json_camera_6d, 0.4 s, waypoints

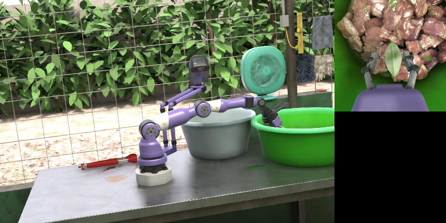R 509 117 1877, 60 75 28, 39 3 -92, 60. Camera 575, -9 -98 -17
{"arm": {"position": [0.509, 0.117, 1.877], "rotation": [0.699, -0.658, 0.281, 0.394, 0.027, -0.919], "gripper": 0.060}}

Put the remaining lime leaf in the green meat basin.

{"arm": {"position": [0.490, 0.092, 1.868], "rotation": [0.699, -0.658, 0.280, 0.394, 0.027, -0.919], "gripper": 0.060}}
